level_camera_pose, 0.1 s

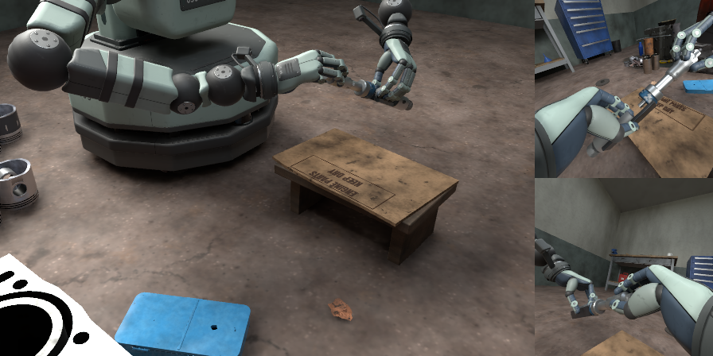R 120 324 880, 78 42 47, 61 -69 -39, 12, tips 13 26 104, 18 47 104, 3 55 106, -11 46 102. L 224 384 944, -49 78 -39, -49 13 86, 12, tips 13 -25 104, 18 -48 105, 4 -52 104, -10 -51 102. Camera 624, 0 53 85, 100 0 0
R530581470578542547561431461012t500500500i500500500m500500500r500500500 L556596486451578461451513586012t500500500i500500500m500500500r500500500

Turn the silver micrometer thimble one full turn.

R530581470578542547562462431000t500513496i499496498m501492497r500498499 L556596486451578461451513586000t502468485i498520490m500511494r500503499
